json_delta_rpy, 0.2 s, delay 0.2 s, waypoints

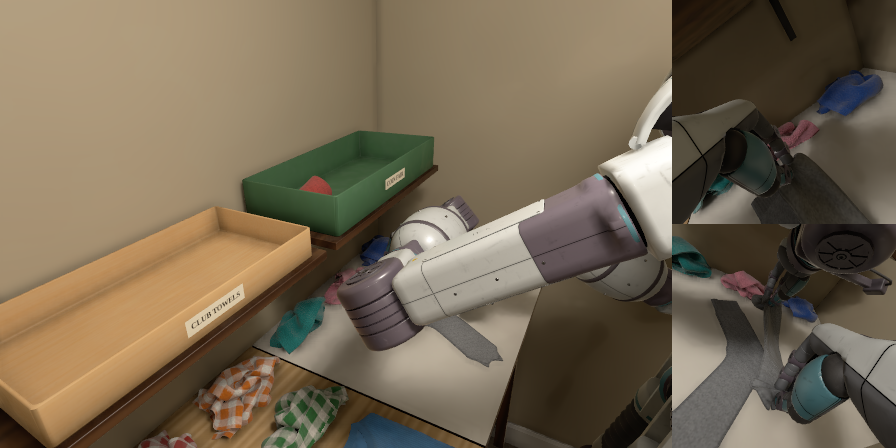R 365 -130 893, 3 -1 -100, 92 -38 3, 0, tips 22 49 152, 30 69 154, 6 70 153. L 604 -117 893, 17 0 -98, -98 0 -17, 0, tips 22 -52 151, 30 -70 154, 6 -67 153. Base. Camera 81 824 1518, 57 -71 -41, -79 -61 -5

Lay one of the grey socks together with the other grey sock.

{"right": {"position": {"x": 3.2, "y": 21.1, "z": -18.7}, "rotation": {"roll": 0.0, "pitch": 0.0, "yaw": 0.9}, "thumb": {"thumb_x": 0.5, "thumb_y": 9.1, "thumb_z": -3.0}, "index": {"index_x": 0.3, "index_y": -6.6, "index_z": -2.2}, "middle": {"middle_x": 0.1, "middle_y": -1.7, "middle_z": -0.7}}, "left": {"position": {"x": 6.3, "y": 21.0, "z": -19.4}, "thumb": {"thumb_x": 1.2, "thumb_y": -7.0, "thumb_z": -3.3}, "index": {"index_x": -0.6, "index_y": 8.7, "index_z": -3.1}, "middle": {"middle_x": 0.1, "middle_y": 0.9, "middle_z": -0.8}}}
